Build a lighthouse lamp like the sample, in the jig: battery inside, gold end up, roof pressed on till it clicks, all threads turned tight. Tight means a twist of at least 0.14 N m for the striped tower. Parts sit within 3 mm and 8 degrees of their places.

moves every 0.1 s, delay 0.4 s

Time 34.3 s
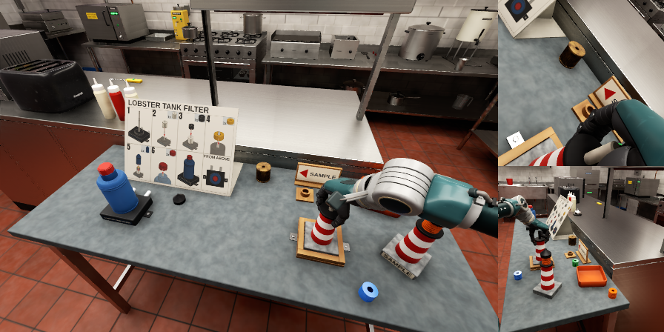C540 R552611337499600500493500600037t515522624i523574625m506574625r490542556l478542551e618557262

R498502499498545499500e472499538
R498502499498533499500
R498501499499517499500
hold
hold
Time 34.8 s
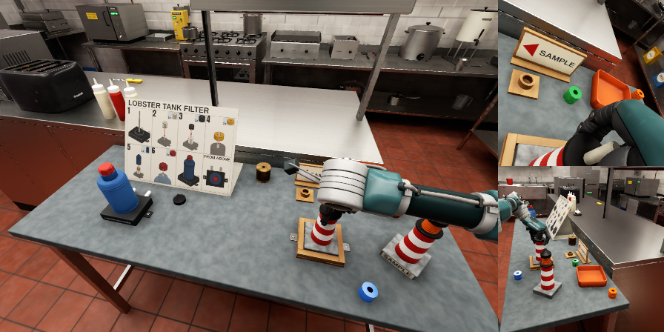C540 R552611337499600501575500566037t515522624i523574625m506574625r490543556l478542551e605558284

Rt501512498i499494499m500493499
R498502499499499500500t500505499i500497499m500497499
R498502499499498500500t500499500i500501500m500501500
R498501498499496500500t500499500i500501500
R498501498499485500500t500498500i500502500m500502500
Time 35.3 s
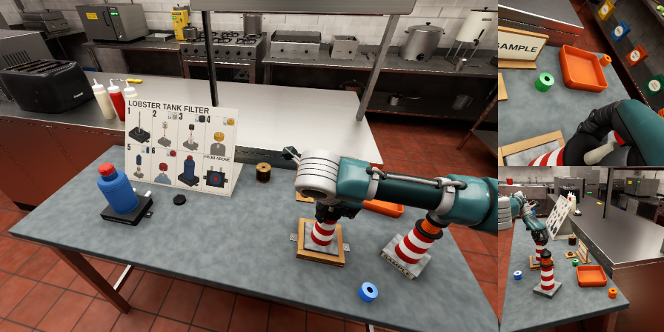C540 R552611337500600501588500547037t515522624i523574625m506574625r490543556l478542551e602558287

R499501498499472500500t500498500i500502500m500502500
R499500498500460500500t500495500i500504500m500504500r500500501e525481468
R500498498501451500500t500494500i500504500m500505500r500497503l500499501
R500497498501447501500m501503500r500498506l501498505
R500498498501447501500r500499504l500499504
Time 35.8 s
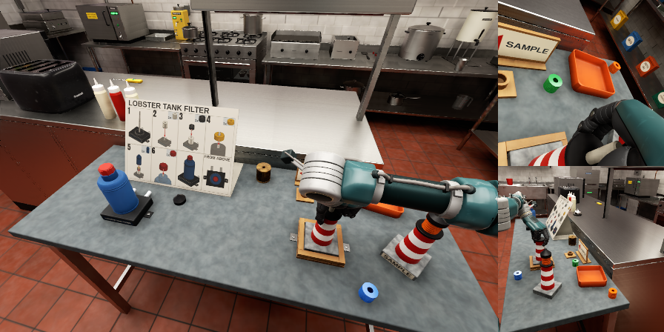C540 R552612337500600499576501565043t515519624i524577625m506577625r490543556l478542551e606558283

R500498499501450500500r500500506l500500504
R500499500501453500500r500501504l501499504
R499499500500457501500
R500499500500460501500r500500502l501499503e503498489
R500499500501461501500
